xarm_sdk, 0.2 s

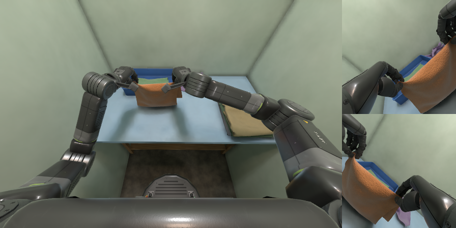R 547 -22 222, 43 13 -90, 86 24 45, 1, tips 16 44 122, 20 60 126, 5 59 125, -13 53 122, -27 55 109. L 547 184 224, 44 -8 -89, -88 15 -45, 0, tips 14 -44 122, 24 -55 126, 4 -56 125, -13 -49 121, -27 -52 109. Base. Head 0 52. Camera 81 1 593, 59 0 -80, 0 -100 0
right.set_servo_cartesian([547.1, -22.4, 222.1, 153.6, -0.4, 105.9])
right.set_gripper_position(5)
right.move_thumb(15.6, 44.0, 121.9)
right.move_index(19.5, 60.3, 125.6)
right.move_middle(4.6, 58.9, 125.0)
right.move_ring(-12.9, 53.4, 121.6)
right.move_little(-27.2, 54.9, 109.3)
left.set_servo_cartesian([547.3, 183.8, 224.2, -153.3, -0.1, -99.9])
left.set_gripper_position(0)
left.move_thumb(14.1, -44.0, 122.4)
left.move_index(23.6, -55.1, 125.9)
left.move_middle(4.4, -56.4, 124.9)
left.move_ring(-12.7, -49.5, 121.5)
left.move_little(-27.0, -51.9, 109.1)
base.move(0.0, 0.0, 0.0)
head.move(0.0, 51.9)

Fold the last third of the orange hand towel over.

right.set_servo_cartesian([521.6, -22.2, 199.8, 155.2, -0.3, 105.9])
right.set_gripper_position(0)
right.move_thumb(19.0, 68.9, 109.0)
right.move_index(19.9, 41.2, 118.0)
right.move_middle(4.3, 50.3, 121.5)
right.move_ring(-12.9, 54.0, 121.4)
right.move_little(-27.1, 54.8, 109.3)
left.set_servo_cartesian([521.7, 183.2, 201.8, -155.4, 0.0, -99.9])
left.move_thumb(19.5, -69.9, 108.2)
left.move_index(19.4, -35.3, 116.9)
left.move_middle(5.0, -47.3, 120.8)
left.move_ring(-12.7, -49.4, 121.5)
